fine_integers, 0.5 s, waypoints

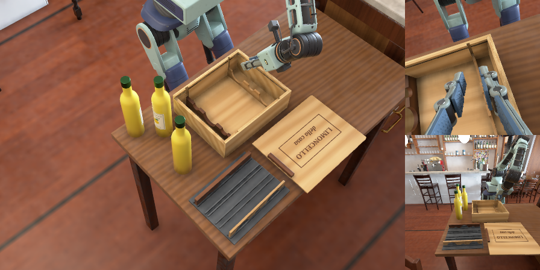R 388 -86 154, -62 1 -78, 5 100 -3, 25. Base. Camera 997 -876 1287, -39 37 -85, 68 73 1
38809,-8610,15384,-797,-24681,103,2500,0,0,0

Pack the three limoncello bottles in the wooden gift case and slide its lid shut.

39848,-11972,19220,-4491,-26295,1653,2500,-1,-8,0
